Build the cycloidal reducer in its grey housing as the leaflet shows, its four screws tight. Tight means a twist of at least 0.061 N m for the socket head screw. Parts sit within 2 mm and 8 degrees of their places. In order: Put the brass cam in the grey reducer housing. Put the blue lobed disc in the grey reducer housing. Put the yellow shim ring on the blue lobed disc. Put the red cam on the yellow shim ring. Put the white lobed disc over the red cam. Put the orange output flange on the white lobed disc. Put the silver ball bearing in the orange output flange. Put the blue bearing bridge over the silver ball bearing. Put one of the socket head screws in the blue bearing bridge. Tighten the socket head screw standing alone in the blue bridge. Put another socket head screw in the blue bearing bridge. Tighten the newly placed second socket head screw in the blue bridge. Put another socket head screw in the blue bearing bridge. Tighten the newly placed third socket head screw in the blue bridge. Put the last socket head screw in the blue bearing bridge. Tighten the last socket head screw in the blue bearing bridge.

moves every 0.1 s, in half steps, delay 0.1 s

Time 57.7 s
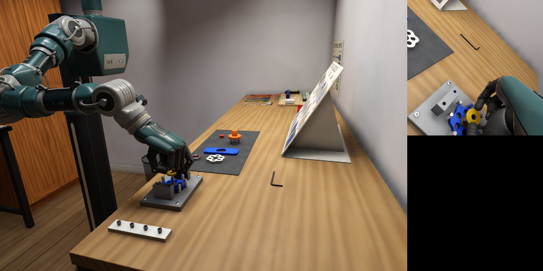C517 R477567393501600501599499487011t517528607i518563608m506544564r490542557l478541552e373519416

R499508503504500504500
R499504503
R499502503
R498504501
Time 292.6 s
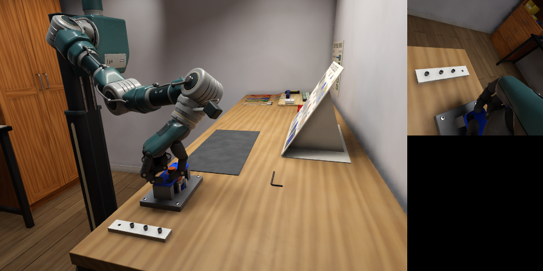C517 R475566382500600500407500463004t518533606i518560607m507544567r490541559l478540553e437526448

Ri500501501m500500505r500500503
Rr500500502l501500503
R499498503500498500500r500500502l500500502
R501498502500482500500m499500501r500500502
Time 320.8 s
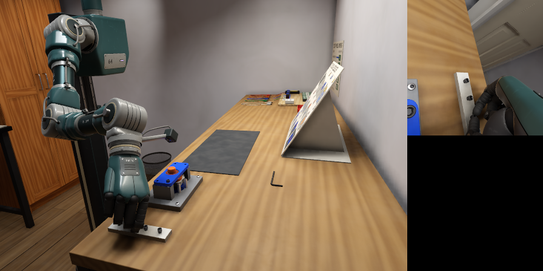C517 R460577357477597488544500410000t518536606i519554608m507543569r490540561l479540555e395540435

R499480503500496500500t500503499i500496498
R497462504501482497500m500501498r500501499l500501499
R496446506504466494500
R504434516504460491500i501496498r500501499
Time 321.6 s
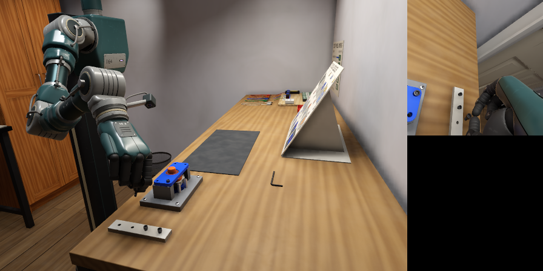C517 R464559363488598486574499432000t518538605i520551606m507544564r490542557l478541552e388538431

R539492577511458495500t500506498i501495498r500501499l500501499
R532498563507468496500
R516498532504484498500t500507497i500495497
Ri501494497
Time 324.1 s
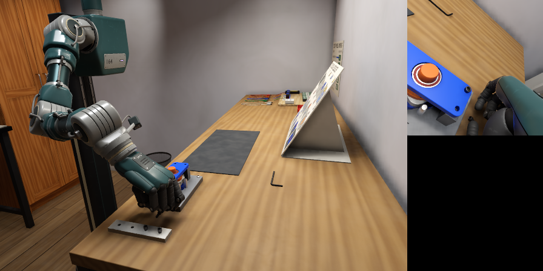C517 R472578370500600500596500471009t518530606i518564608m506543574r490540566l478539560e390538431

R499508503
R499504503
hold
hold
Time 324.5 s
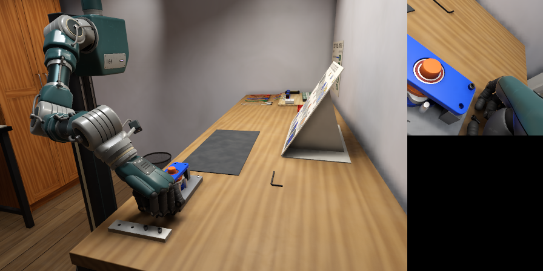C517 R472579370500600500596500471009t518530606i518564608m506543574r490540566l478539560e390538432

R499498503
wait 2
R499500503
R499502503
R499504503
R499504503
R499504503
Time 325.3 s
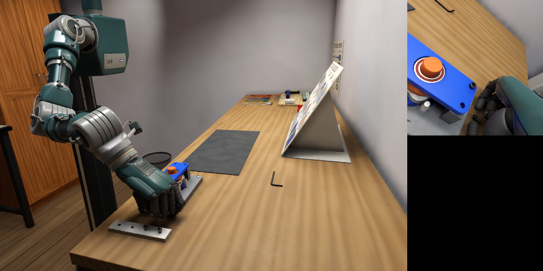C517 R472580370500600500596500471009t518530606i518564608m506543574r490540566l478539560e390538432

R499498503
Ri499500501
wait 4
Rt500503500i500497500
Rt500505500i501495500
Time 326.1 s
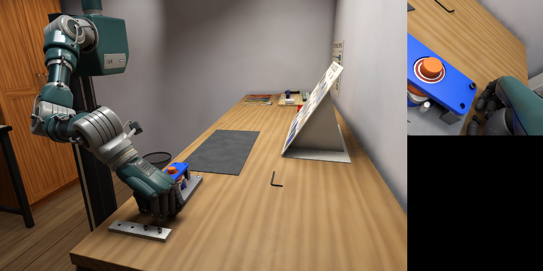C517 R472580370500600500596500471008t518530606i518563608m506543574r490540566l478539560e390538432

hold
Rt500503500i501495500
Ri500495500
Rt500501500i500495500
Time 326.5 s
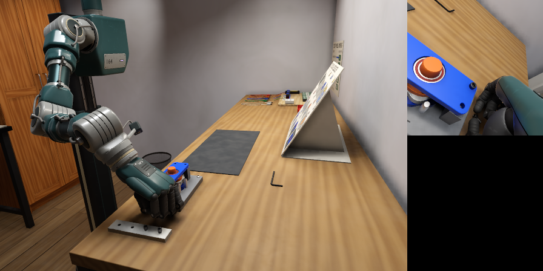C517 R472580370500600500596500471001t518535607i519558608m506543574r490540566l478539560e390538432

Rt500502500i500495500
Rt500500499i500499499
Rt500502498i500498498m500500498r500500498l501500498
R497502504m500500497r500500497
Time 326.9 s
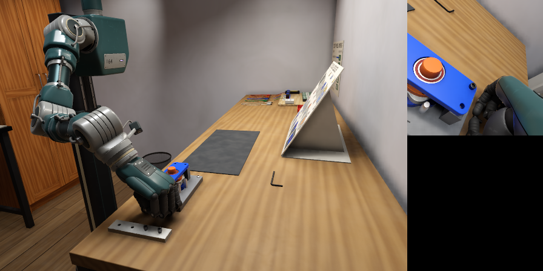C517 R472580370500600500596500471000t517535607i519554608m506543574r490540566l478539560e390538432

Rt501504498i501497499m500500497r500500497l501500497
Rm500500497r500500497
Ri501497499m500500497r500500497l501500498
R499500503t500504498i500496499m500500497r500500497l501501498
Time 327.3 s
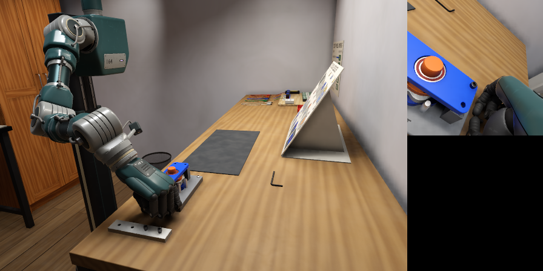C517 R472580370500600500596500471000t518536606i519554607m506543570r490540563l479539556e390538432

Rt500505498m500500497r500500497l500501498
Rm500500497l500500498
Rm500500497r500501497l500500498
Ri501496498l500501498
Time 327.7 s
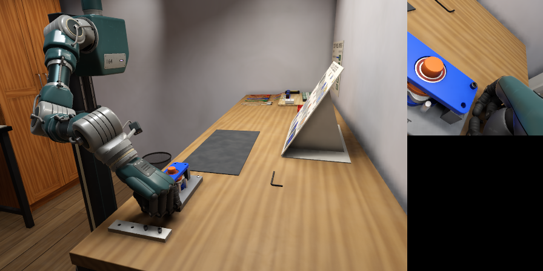C517 R472580370500600500596500471000t518536606i519553607m507544566r490540559l479540554e390538432

Rm500501498
hold
R499496503r500501499l500501499
R499490503
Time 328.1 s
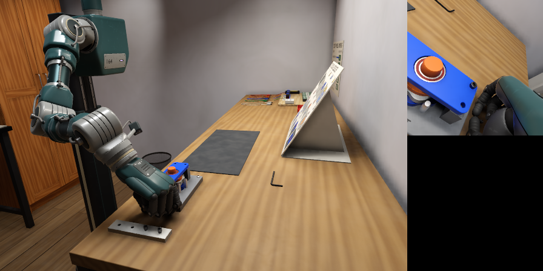C517 R472580370500600500596500471000t518536606i519553607m507544563r490541557l478541552e390538432

R498484501
R498478501t501505498i501495498r499501499
R499472503
R499470503
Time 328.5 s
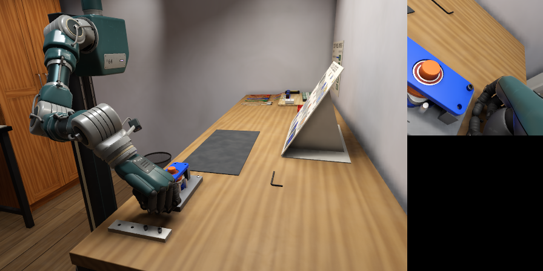C517 R472578370500600500596500471000t518537606i520553608m507545563r490542556l478542551e390538431

R499470503
R499472503
R499482503
R499492503
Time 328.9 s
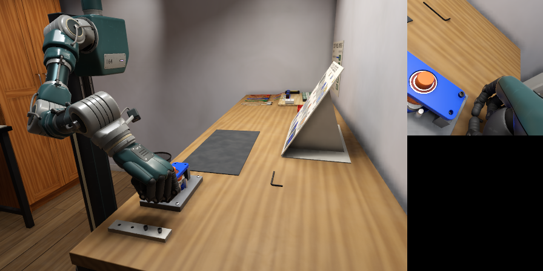C517 R472572370500600500596500471000t518537606i520553608m507545563r490542556l478542551e389537430

hold
hold
R499484503
R499468503502502499500
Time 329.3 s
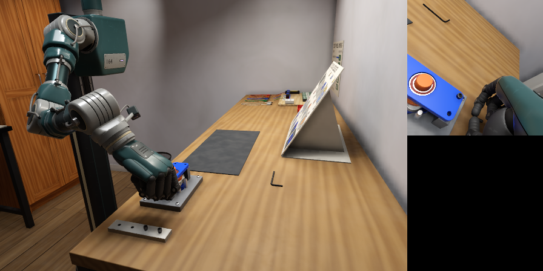C517 R472571370500600500596500471000t518537606i520553608m507545563r490542556l478542551e389536430

R497460499521508492500
R496462496539514485500
R496464496546518481500
R495466498548518480500
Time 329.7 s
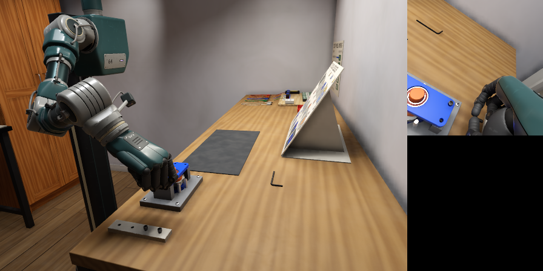C517 R472564370506599515594499465000t518536606i520553608m507545563r490542556l478542551e391534428

R494466501549518477500
R495466503548518476500
R494468505546518475500
R493470508545520473500
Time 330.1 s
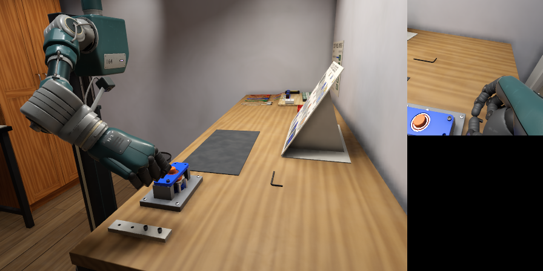C517 R472557371526584547588500452000t518536606i520553608m507545563r490542556l478542551e394532426

R494474514544520471500
R495478521541518470500
R494484528540518469500
R494494532541518466500
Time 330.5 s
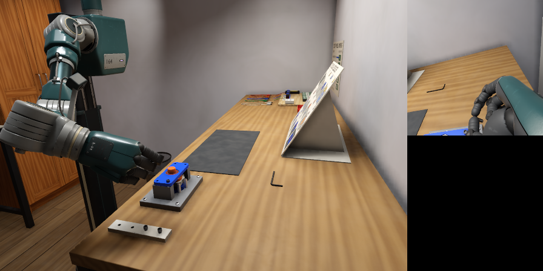C517 R472550374550558565580500440000t518536606i520553608m507545563r490542556l478542551e395536430

R493504535540518464500
R496514536537518466500
R498522532522512478500
R499524525
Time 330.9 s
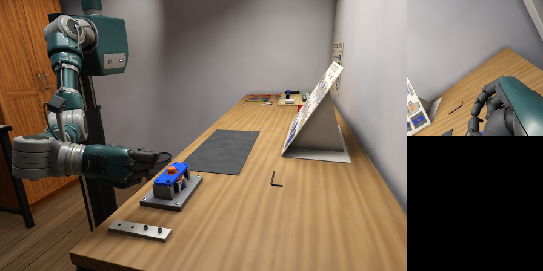C517 R471549380569522568570500429000t518536606i520553608m507545563r490542556l478542551e396546443

R497528517
R499532512
R499532507
R500528504
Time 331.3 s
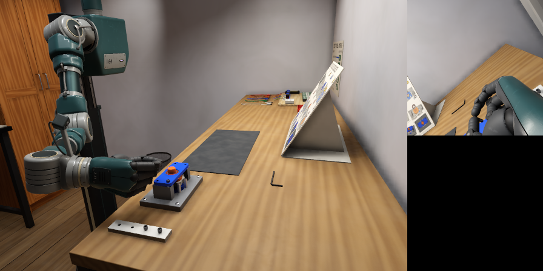C517 R471556384571517568569499427000t518536606i520553608m507545563r490542556l478542551e396549447

R499516503
hold
hold
hold
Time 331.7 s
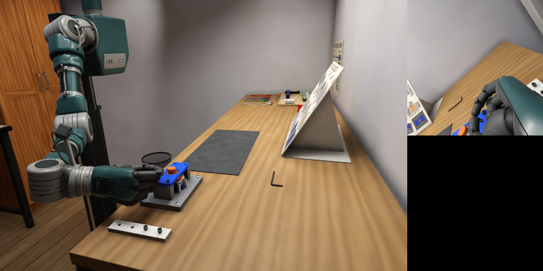C517 R471560384571517568569499428000t518536606i520553608m507545563r490542556l478542551e396549447

R503504505
R505508506501498502500
R504508507
R499506503
R499504503
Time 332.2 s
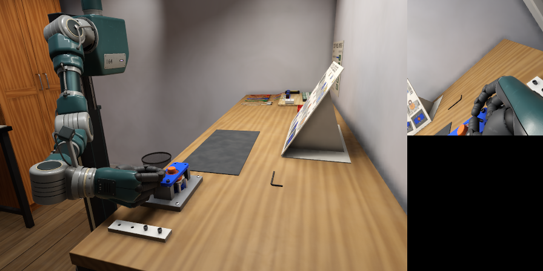C517 R472561385571518569570500428000t518536606i520553608m507545563r490542556l478542551e396548447

R499500503
R499500503t502505498i500495496r500501500
hold
hold
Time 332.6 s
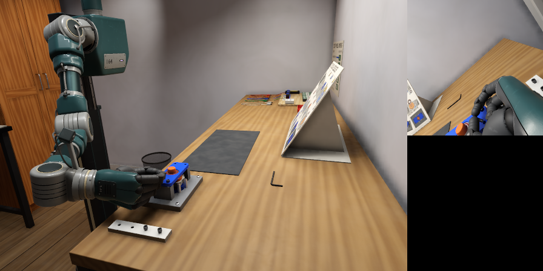C517 R472562385571518569570500428000t518536606i520553608m507545563r490542556l478542551e396548447

hold
R500498504
R503496505499502498500
R504498507
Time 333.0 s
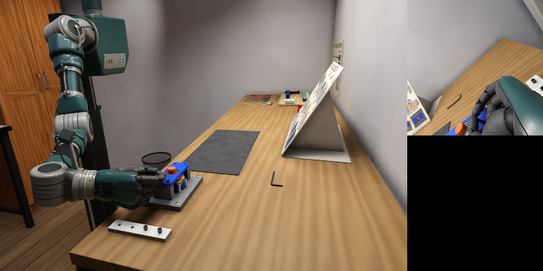C517 R472562385571518569570500428000t520537606i519553608m507545563r490543556l478542551e396548447

R502502504
R499504503
R498502501
R498502501
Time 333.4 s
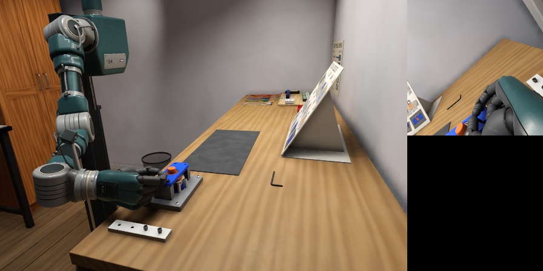C517 R473563385571517568569500428000t520537606i519553608m507545563r490543556l478542551e397549447

R499496503
Rt499504499
hold
hold
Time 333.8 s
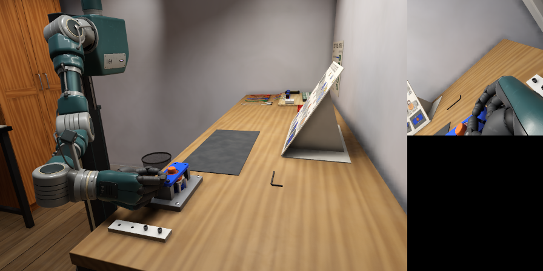C517 R473563385571517568569500428000t520536607i519553608m507545563r490543556l478542551e397549447

Rt499504498
hold
hold
R499494503
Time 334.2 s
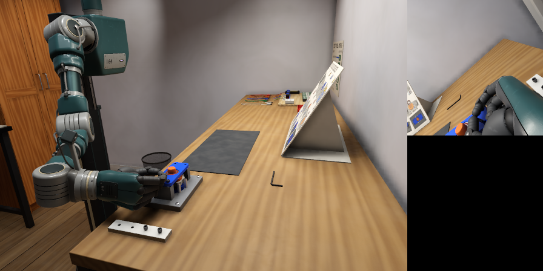C517 R473563385571517568569500428000t519536607i519553608m507545563r490543556l478542551e397549447

R499492503
R497492504
hold
R499496503
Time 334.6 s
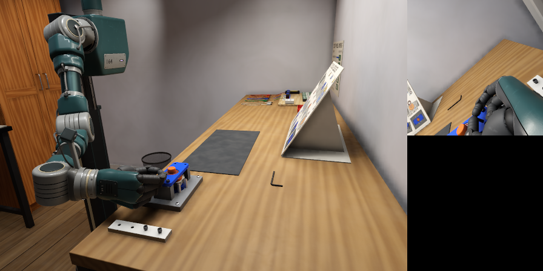C517 R473562385571517568569500428000t519536607i519553608m507545563r490543556l478542551e396549448

hold
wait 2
R498500501
R498504501
R498504501498500501500
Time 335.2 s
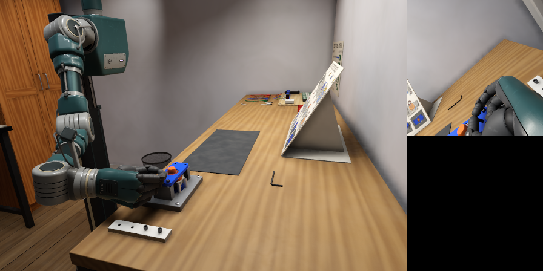C517 R473562385571517568569500428000t519537606i519553608m507545563r490543556l478542551e397549448

R498504501
R498504501
R498504501
hold
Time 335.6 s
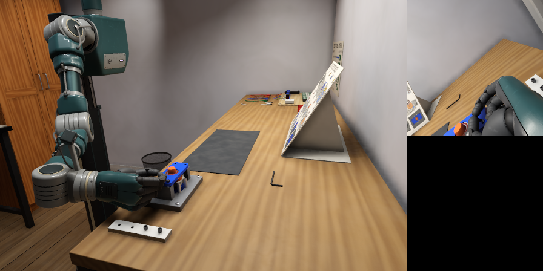C517 R473563385571518568569500428000t519537606i519553608m507545563r490543556l478542551e396548447

R499500503
hold
hold
hold
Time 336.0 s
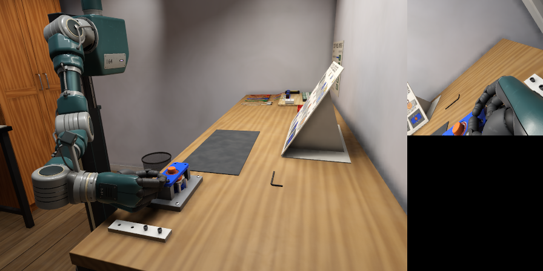C517 R473564385571518568569500428000t519537606i519553608m507545563r490543556l478542551e397548447

R498498501t498503499
R497498499502500499500
R497498499
R497500499t499503499i501497498
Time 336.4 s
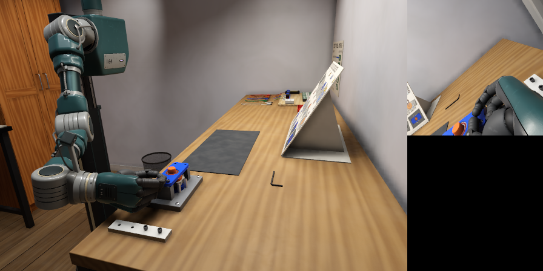C517 R472564384571517568569500428000t518536607i519553608m507545563r490543556l478542551e397548446

R496500500t500502499m500500502r500499502l501499502
R496500500m500500503r500499503
Rl501499502
R498500501m500500502r500500502l500500502
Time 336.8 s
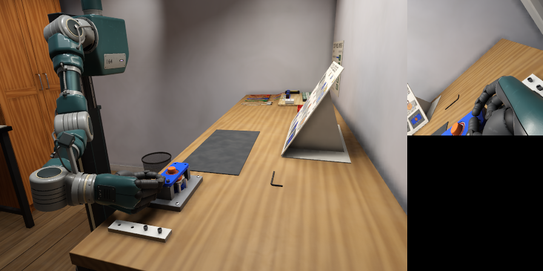C517 R472564384571517568569500428000t518536607i519553608m507544565r490542558l479541553e396548446

hold
R499500503
hold
hold
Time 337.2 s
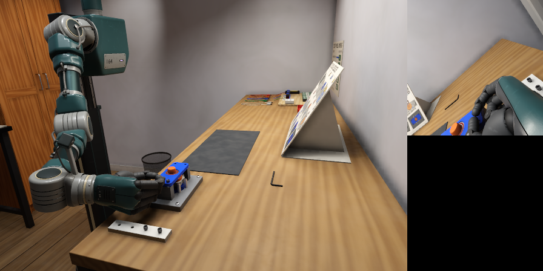C517 R472564383571517568569500428000t518536607i520553608m507544567r490542560l478541554e396548446

R499500503t499503498
Rt499504498r500500499l501500499
Rt499503499m500500499
Rt500501500i500499500m500500499l500501500
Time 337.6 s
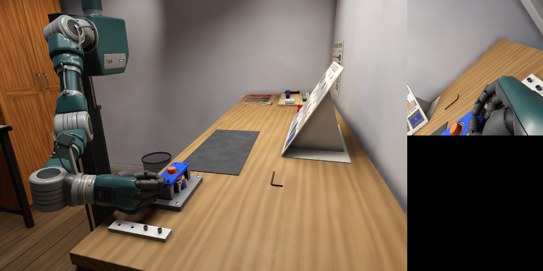C517 R472564383571517568569500428000t518536607i520553608m507544567r490542560l478541554e397548446

Rt500499500i500501500m500500501r500500501l500500501
Rt500498500i500502500m500500501
Rt500497500i500503500
Rt500497500i500503500
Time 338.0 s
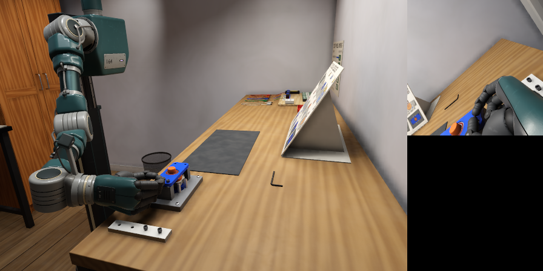C517 R472565383571517568569500428000t519535607i520554608m507544567r490542560l478541555e396548446

Rt500496500i500504500
Rt499499500i499505500m500499503r500500502l500500502
Rt499501500m500499505r500498503
Rm500500505r500498503
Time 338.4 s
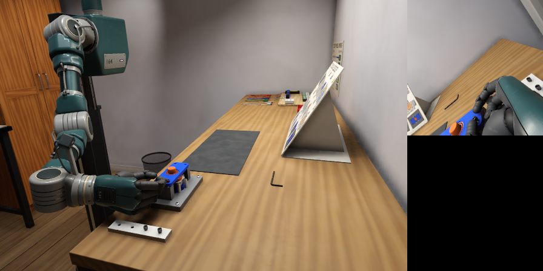C517 R472565383571517568569500428005t519531607i519559608m507544568r490542561l478541555e396548446

Rm500500503r500499503l500500502
R499492503
R499484503
R499482503t500501499l501499500
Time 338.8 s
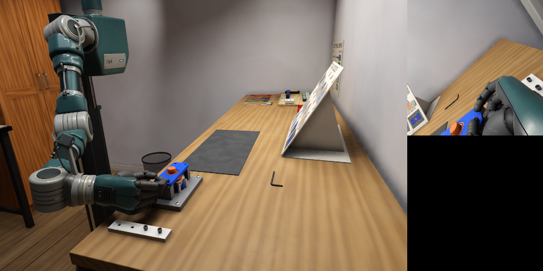C517 R472564383571517568569500428005t518532607i519561608m507543573r490540565l478541558e396548446

R499482503496496502500l501499500
R501480502488484511500m500500501r500500501l501499501
R503476501477472521500
R504476500471466523500
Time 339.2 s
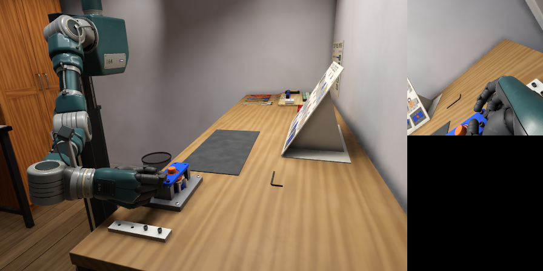C517 R472561384567522571573500431004t518533606i519561608m507543573r490540565l479540558e396546443

R503478501469466522500
R503478501467466519500
R504476503466466517500
R502476504465466515500
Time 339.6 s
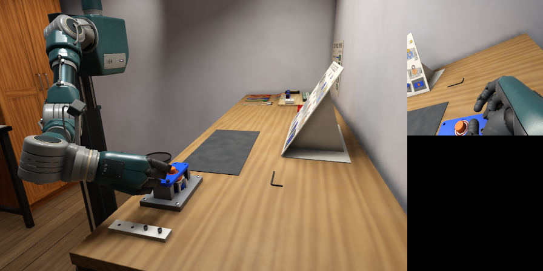C517 R472557383542548577588500452004t518533606i519561608m507543574r490540566l479539559e397537432

R502478504466466513500
R502478504465466511500
R502478504464466509500
R499482503462466505500
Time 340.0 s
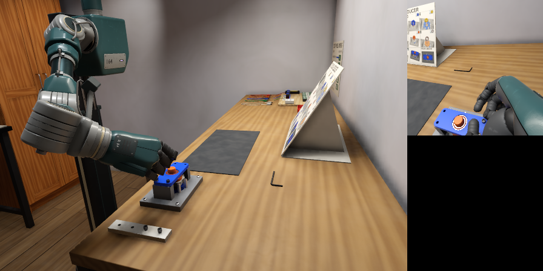C517 R472554383517571569597500476004t518533606i519561608m507543574r490540566l479539559e400528425

R496488502462466504500
R497498504462466501500
R496506506463466498500
R497508508464466496500
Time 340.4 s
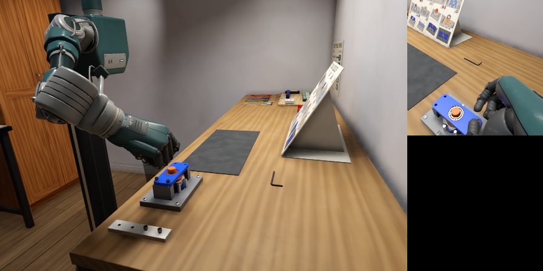C517 R471553382499588548600500502004t518533606i519561608m507543574r490540566l479539559e402524422

R497510508463466494500
R497512508464466491500
R497512508465466488500
R497512508466466486500
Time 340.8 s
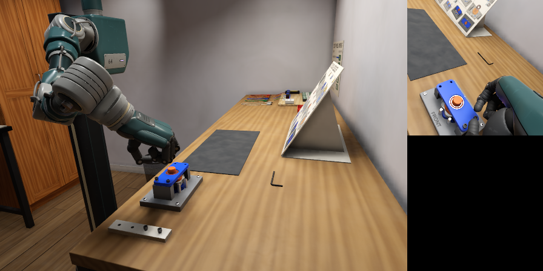C517 R471556382494598521596500528004t518533606i519561608m507543574r490540566l479539559e400525422

R497514508469470487500
R498514505482482491500
R497512504496494493500
R496508502511500481500
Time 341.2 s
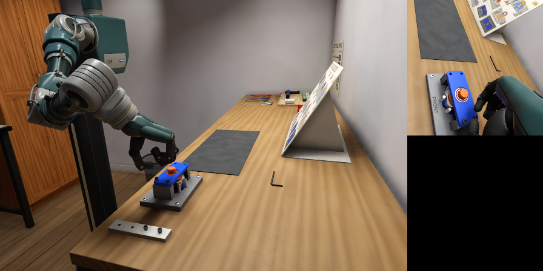C517 R471559382500600499588500548004t518533606i519561608m507543574r490540566l479539559e395529424

R494506501517500471500
R496502500512500478500
hold
R499498503
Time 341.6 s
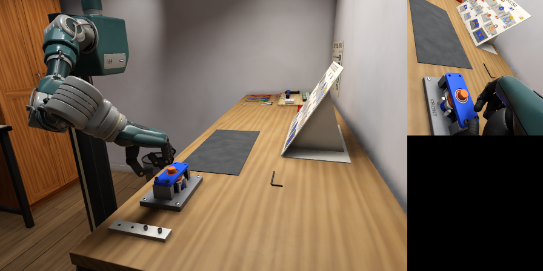C517 R471560382515599508587483547004t518533606i519561608m507543574r490540566l479539559e394531426

hold
R497500504
R497510504
R497518504
